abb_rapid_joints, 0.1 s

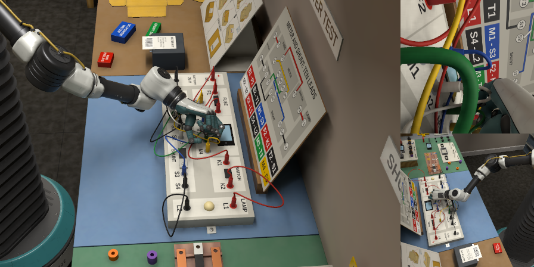R joints -27 62 65 -5 -57 66, 170 -820 59, -50 -54 -68, 59 -78 19, 14, tips 17 26 108, 17 67 107, 6 43 74, -10 41 63, -21 39 59. Torso joints 462. Base. Camera -785 -1313 1131, 63 34 -69, 50 -86 3
MoveAbsJ [-26.6,61.6,65.3,-5.5,-56.6,66.0], vmax, fine, tool0;
g_MoveTo 14.0;
Set_thumb [17.2,26.4,108.0];
Set_index [17.2,67.4,107.4];
Set_middle [6.0,43.4,74.2];
Set_ring [-9.9,40.5,63.1];
Set_little [-21.5,38.9,58.5];
Set_torso [461.5];
Set_base [0.0,0.0,0.0];

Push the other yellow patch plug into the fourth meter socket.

MoveAbsJ [-37.0,71.4,74.0,3.7,-61.2,72.4], vmax, fine, tool0;
g_MoveTo 14.8;
Set_thumb [17.8,26.3,106.3];
Set_index [17.4,67.2,107.7];
Set_middle [5.8,43.5,75.9];
Set_ring [-9.9,40.4,64.9];
Set_little [-21.4,39.1,59.9];
Set_base [-0.2,0.0,0.0];
